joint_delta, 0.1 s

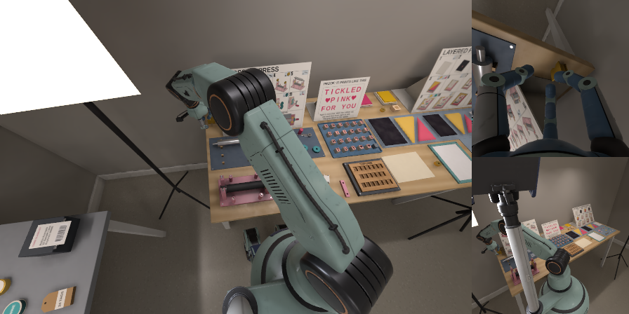R joints -30 52 63 -26 54 48, 598 272 73, 23 -20 -95, 97 -4 24, 30, tips 0 -38 147, 13 8 147, -13 8 147. Torso joints 267. Base. Camera 37 202 694, 47 -7 -88, -14 -99 0

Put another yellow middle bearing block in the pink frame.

R523560397509524443501t500500500i500500500m501500500 B500500500
